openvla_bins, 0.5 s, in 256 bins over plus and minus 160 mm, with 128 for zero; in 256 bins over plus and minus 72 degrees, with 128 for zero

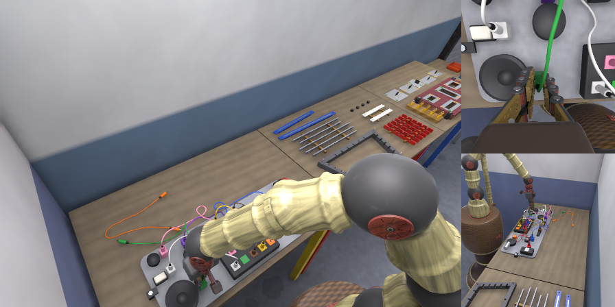R -96 389 829, -11 64 77, 81 -39 43, 12. Base. Camera 1755, 6 -71 -70

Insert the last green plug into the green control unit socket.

128 128 128 128 128 128 54 128 128 128
